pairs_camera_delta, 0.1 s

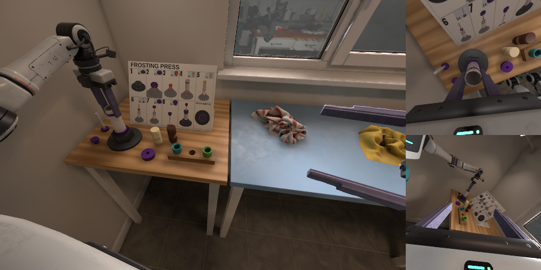R 229 11 289, -85 -24 48, 41 -86 29, 128. L -361 -91 606, 1 73 68, 92 27 -30, 45. Base. Camera 498, 0 -73 -68

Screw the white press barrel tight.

R: position x=+0 y=+0 z=+0 | L: position x=-1 y=+0 z=+1 rotation rx=+0.5 ry=+20.5 rz=+19.8 grip=-6 | base forward=+0 left=+0 turn_left=+0.0
